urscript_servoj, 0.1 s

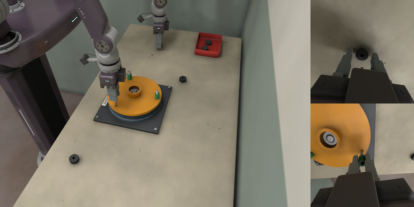R joints -13 25 39 96 0 19 0, 397 -114 115, -1 -1 -100, 22 -97 0, 17. L joints 30 43 41 82 0 15 -14, 384 373 28, 0 0 -100, 26 -96 0, 47. Torso joints 832. Base. Camera 757 -650 737, -25 64 -73, 93 36 0
servoj([-0.2190, 0.4439, 0.6894, 1.6835, -0.0074, 0.3336, -0.0005]) # right
rq_move(210) # right
servoj([0.5173, 0.7440, 0.7144, 1.4274, -0.0031, 0.2546, -0.2490]) # left
rq_move(129) # left
set_torso([0.832])
set_base([0.000, 0.000, 0.0000])

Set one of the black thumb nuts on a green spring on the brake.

servoj([-0.2209, 0.4533, 0.6948, 1.6783, -0.0102, 0.3216, 0.0043]) # right
rq_move(255) # right
servoj([0.5177, 0.7734, 0.7194, 1.4084, -0.0031, 0.2362, -0.2495]) # left
set_base([0.000, 0.000, -0.0001])
